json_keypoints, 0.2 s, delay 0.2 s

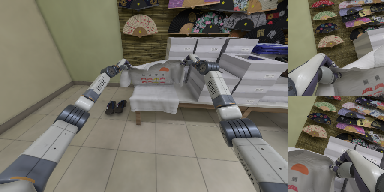R 874 -221 570, 71 35 -61, 67 -10 73, 0, tips 30 46 122, 21 54 127, 5 35 118, -12 47 121, -28 49 109. L 889 176 529, 66 -50 -56, -68 -8 -73, 0, tips 19 -38 125, 22 -50 125, 4 -48 126, -12 -47 122, -28 -86 110. Base. Head 5 34. Camera 138 7 776, 82 7 -57, 8 -100 0
{"right": {"points": [788.4, -263.0, 643.3, 867.1, -220.4, 562.7, 880.6, -222.3, 577.4], "thumb": [30.0, 46.4, 122.3], "index": [20.8, 54.4, 126.8], "middle": [5.3, 34.9, 118.1], "ring": [-12.5, 46.6, 121.3], "little": [-27.9, 48.6, 109.3]}, "left": {"points": [809.4, 236.0, 595.9, 882.0, 175.4, 521.4, 895.6, 177.0, 536.0], "thumb": [18.6, -37.8, 125.1], "index": [21.7, -49.8, 125.5], "middle": [4.4, -47.9, 125.6], "ring": [-12.1, -46.8, 122.1], "little": [-27.8, -86.2, 110.1]}, "base": [0.0, 0.0, 0.000], "head": [0.083, 0.601]}

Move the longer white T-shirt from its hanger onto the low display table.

{"right": {"points": [725.0, -281.7, 589.8, 789.1, -223.9, 505.9, 803.7, -223.5, 519.6], "thumb": [22.8, 84.0, 96.3], "index": [17.7, 21.8, 109.8], "middle": [5.7, 34.4, 118.1], "little": [-27.7, 49.4, 109.2]}, "left": {"points": [764.5, 251.6, 550.3, 818.6, 176.3, 473.5, 833.3, 175.5, 487.1], "thumb": [22.4, -84.4, 95.7], "index": [17.0, -22.3, 110.3], "middle": [5.2, -34.8, 117.3], "ring": [-12.1, -47.4, 122.0], "little": [-27.5, -86.8, 110.1]}, "base": [0.1, 0.2, 0.000]}
